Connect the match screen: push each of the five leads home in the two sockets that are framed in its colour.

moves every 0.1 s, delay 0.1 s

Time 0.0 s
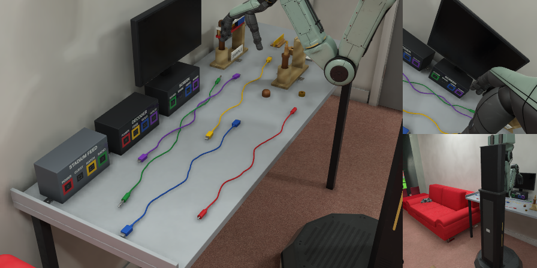C534 R537702684500600500416500555115t519487648i527625649m505626650r484626645e616710652

hold
Rm500498500
Ri497500500m500477498r500488501
Ri495500500m501448482r500451492
Ri493500499m502436455r502430465
Rm502455450r503442438
Rm502481465r503474446
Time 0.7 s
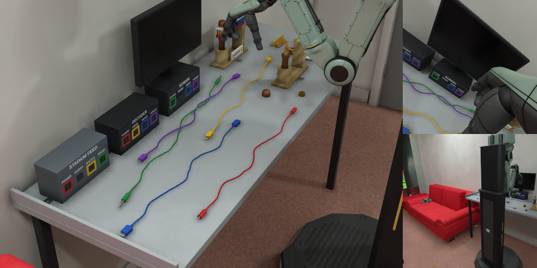C534 R537702684500600500416500555086t519487647i521622649m506562617r484562623e616710652

Rm501496487r501495471
Rm500499492
hold
Rm500500496r500500499 B499500501
B497500505
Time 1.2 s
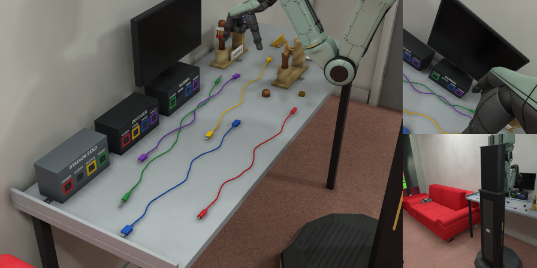C534 R537702684500600500416500555080t520487647i520621650m507553590r487548580e617710652

B495500511
B492500518
B489500523
B486500527
B483500532
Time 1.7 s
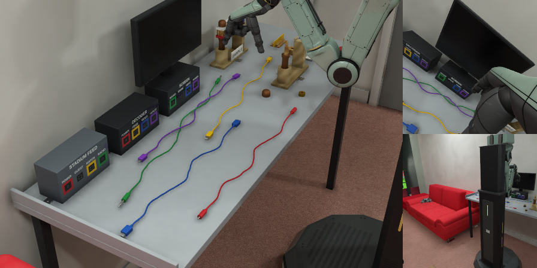C534 R538702675500600500413500549080t520487647i520621650m508553590r487548580e620710646

R500500499 B481499538
B479499543
B477499545
B475499548
R501499500 B473499553
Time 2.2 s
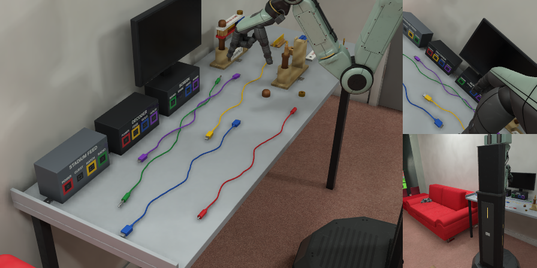C534 R543702650500600500406500535080t520487647i520621650m508553590r487548580e628710634

B471498557
B470498560
B468498561
R500500500 B467498563
B467498565
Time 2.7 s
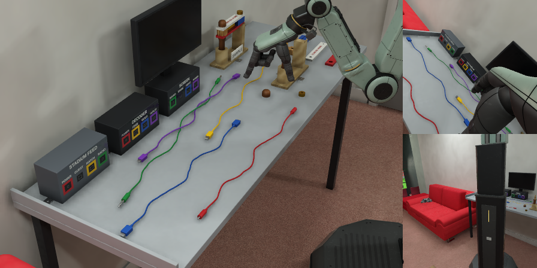C534 R557702616500600500401500513080t520487647i520621650m508553590r487548580e644710620

B466498567
B465498568
B465497568
B466497568
B466497566
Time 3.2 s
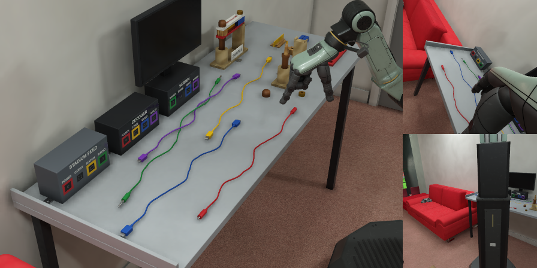C534 R582702582500600500401500486080t520487647i520621650m508553590r487548580e665710609

B466498565
B466498564
B468498564
B469498562
B470498558
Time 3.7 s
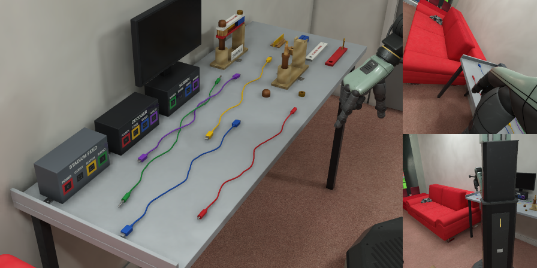C534 R614702557500600500408500462080t520487647i520621650m508553590r487548580e687710604

B471498555
B473498552
B475498548
B477498544
B480498540
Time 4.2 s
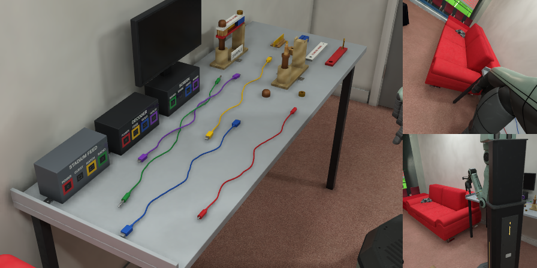C534 R644702543500600500418500443080t520487647i520621650m508553590r487548580e705710604

B482499535
B484499531
R499500501 B486499527
B489499522
B492499517
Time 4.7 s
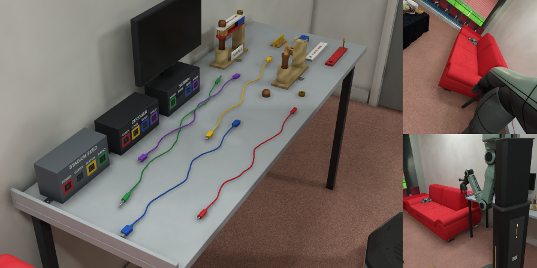C534 R663702539500600500425500434080t520487647i520621650m508553590r487548580e715710606

B495499512
B498499507
R499500500 B501499502
B505499499
B509499496
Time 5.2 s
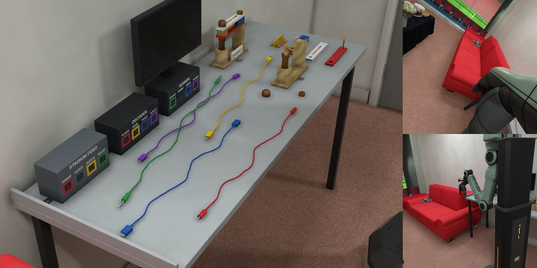C534 R666702538500600500427500432080t520487647i520621650m508553590r487548580e716710606

B514499495
B519499493
B524499492
B528499490
B532499488
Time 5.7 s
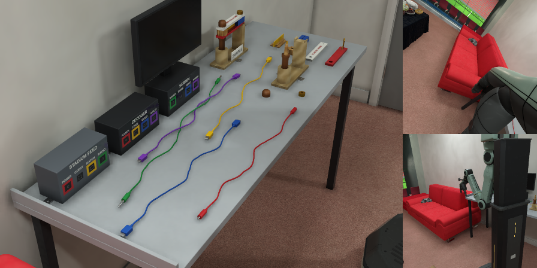C534 R654702535500600500423500436080t520487647i520621650m508553590r487548580e706710601

B536499486
B540499484
B543499482
B546500479
B550500477
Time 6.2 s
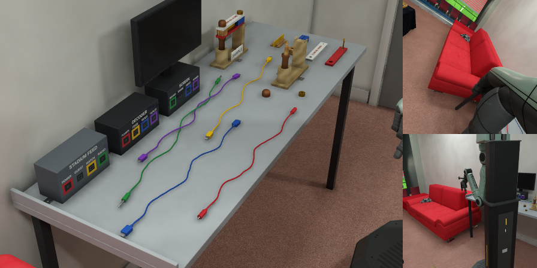C534 R625702529500600500418500443080t520487647i520621650m508553590r487548580e685710590

B553499473
B555499470
B558499470
R499500501 B560499468
B562499465
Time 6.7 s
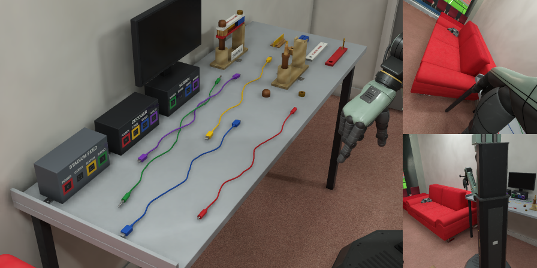C534 R592702525500600500412500453080t520487647i520621650m508553590r487548580e654710578

B562499464
B564499463
B565498461
B565498460
B565498462
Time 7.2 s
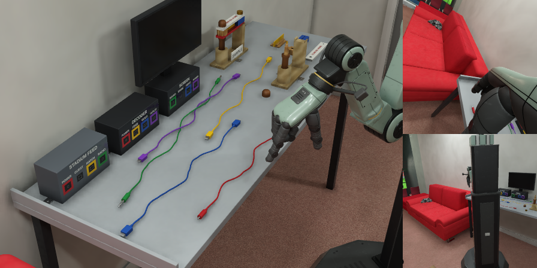C534 R549702526500600500406500466080t520487647i520621650m508553590r487548580e618710569

B565498462
B564498461
B563498462
B562498464
B561498464
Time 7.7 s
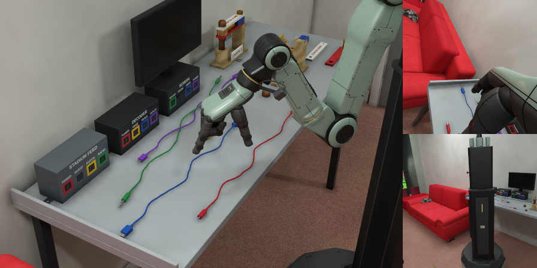C534 R506702533500600500402500480080t520487647i520621650m508553590r487548580e581710566

B558498466
B556498467
B553499469
B551499471
B548499471
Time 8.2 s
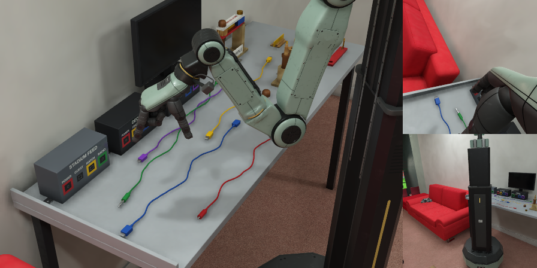C534 R470702545500600500400500493080t520487647i520621650m508553590r487548580e550710567

R500500500 B544499472
B540499476
B537499478
B533499481
B529499484
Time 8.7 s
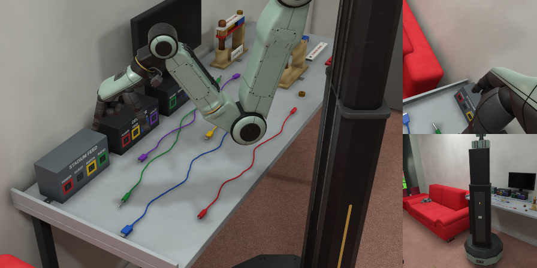C534 R444702557500600500400500503080t520487647i520621650m508553590r487548580e527710571

R501500499 B524499487
B520499489
B515500491
B511500494
B506500495
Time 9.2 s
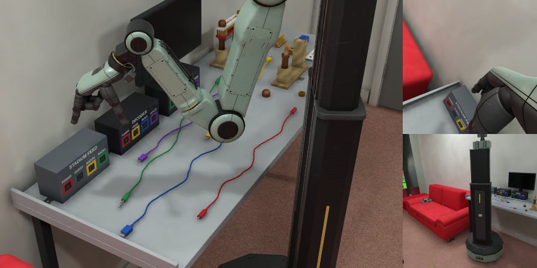C534 R432702563500600500400500507080t520487647i520621650m508553590r487548580e517710573

hold
R501499500
hold
hold
hold
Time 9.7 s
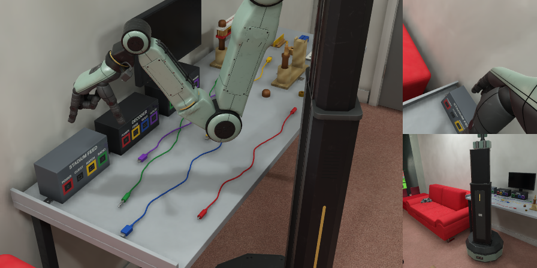C534 R432702563500600500400500508080t520487647i520621650m508553590r487548580e516710573

hold
hold
hold
R500501506499504501500t500502501i500498500
R499502513498508501500t500506501i500495500
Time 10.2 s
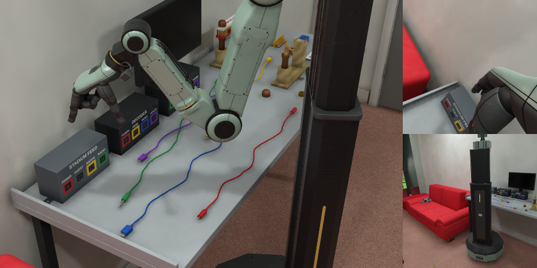C534 R431702564500600500400500508080t520487647i520621650m508553590r487548580e517711574

R499503520498512502500t500509501i500493500
R499504525497516502500t500511501i500495499
R500504527497517502500t500509500
R499504527497518501500t500506499i500495499
R499504526497518501500t500504498i500493499
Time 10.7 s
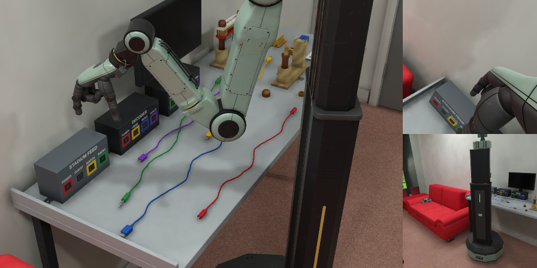C534 R431704576496600495406498535061t520501649i520609650m508553590r487548580e520711576

R499505527497517500500t500507499i500491495
R504507530498517500500t500508499i500490489
R510508533498517501500t500509495i501491485
R517510537498516502500t501510488i502491486
R522513540498515502500t502511482i502491491
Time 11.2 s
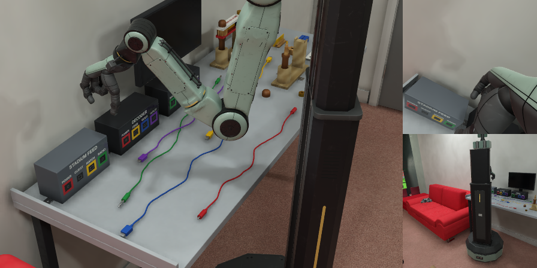C534 R434707593492599490423500564040t520513645i521593636m508553590r487548580e526712578

R524514542499515502500t502509485i502491496
R525514543499515502500t501509492i501490499
R525514542499515502500t500509498i501490500
R525515542499515502500t500509500i500495500
R525515542499515502500i501495500
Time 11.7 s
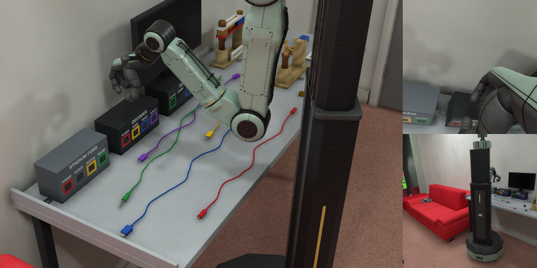C534 R447715616485598489444500583017t522529629i523578630m508553590r487548580e540713576

R526514543500515502500t500506500i500496500
R525514543500515502500t500507500
R525515542500515502500t500503498i501494498m500500499r500500499
R525514542501515503500t500498500i500499500m500499500r500501500
R525515542501516503500t500499500m500500501r500500501
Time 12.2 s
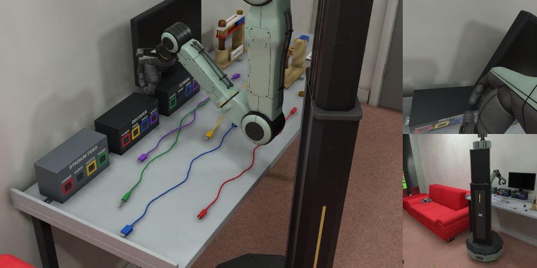C534 R463724642477597493473500596006t522537628i524571630m508552589r487549579e546713572

R525515542500516502500i500500501m500500501r500500501
R525514542500515502500t501511495i502490495m500500497r500500498
R525514542501514502500t500501500i500501500m500500499r500500499
R526515541501513502500t500501500i500502500
R528515540501512502500t500498503i499506503m500500502r500500501
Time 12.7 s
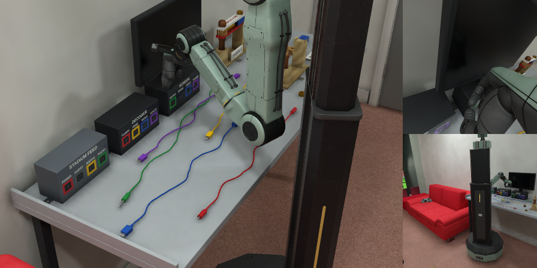C534 R476731663471596498498501600001t523541627i525569629m508552588r487549579e544713571

R530514539501511501500
R531515538502510501500t500500501
R530515538502509501500
R530515538501509501500
R530515538501509501500
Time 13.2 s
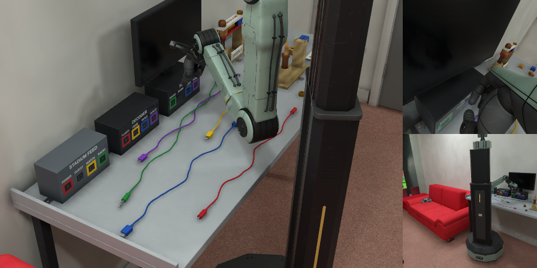C534 R492740684468595505517501599003t523540629i524573631m508552590r487549580e540713576

R530515538501509501500
R531515538501510501500
R531514538502510501500
R530514538502509501500
R530515538502509501500
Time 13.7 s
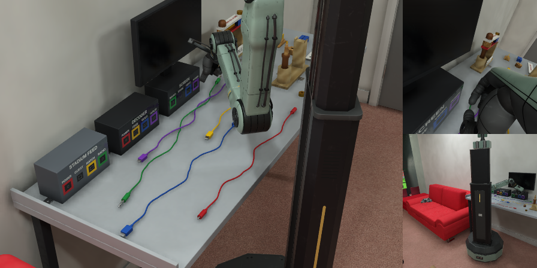C534 R510748705466593512534501594003t523540629i524573631m508552590r487549580e538713587

R530515538501509501500
R530515538501510501500
R529514537502510500500
R523511530502507500500
R516507522501505500500
